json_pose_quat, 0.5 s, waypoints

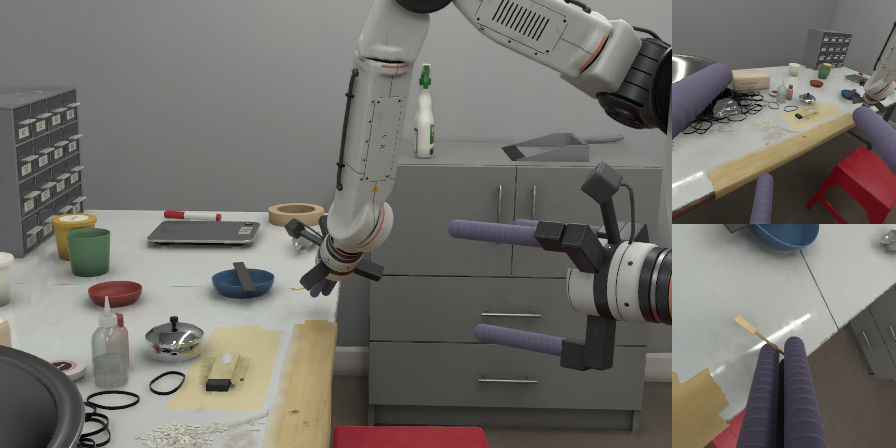R 416 -628 42, -6 -74 -67, -3 -67 74, 8. L 574 107 298, 42 -90 -7, -84 -42 34, 116. Camera 1077 820 544, -42 -88 -24, -90 43 0
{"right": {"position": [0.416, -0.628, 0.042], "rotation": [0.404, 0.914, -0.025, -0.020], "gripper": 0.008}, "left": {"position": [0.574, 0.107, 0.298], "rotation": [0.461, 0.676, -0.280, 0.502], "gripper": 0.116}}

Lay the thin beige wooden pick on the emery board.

{"right": {"position": [0.455, -0.678, 0.061], "rotation": [0.371, 0.892, 0.256, -0.016], "gripper": 0.001}, "left": {"rotation": [0.461, 0.676, -0.280, 0.503]}}
